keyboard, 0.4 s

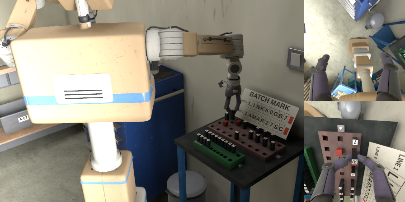R 333 776 1416, 0 100 0, 82 0 58, 8, tips 0 -12 145, 0 12 146. L -307 470 1490, 0 100 0, 100 0 -9, 126, tips 0 75 146, 0 -74 147. Base. Camera 859, -3 44 90, 100 8 0

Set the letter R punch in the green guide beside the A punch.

R> a9 r38 s15 q20 x8
